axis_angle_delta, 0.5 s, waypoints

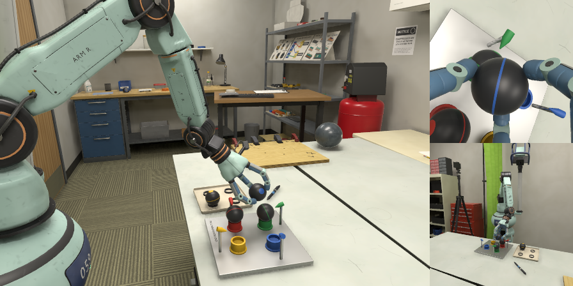R 543 181 133, 65 -15 -75, -2 -98 18, 49, tips 0 -34 147, 27 16 146, -28 16 146. Base. Camera 261 -543 522, 20 94 -29, 98 -22 -2

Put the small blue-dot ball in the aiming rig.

position: 1.2 -9.2 -3.4; rotation: 0.40 0.40 -0.82 20.3; gripper: 3.4; thumb: 0.0 0.9 -0.2; index: -1.1 -0.7 -0.4; middle: 1.2 -0.6 -0.4
base: 0.0 0.0 0.0
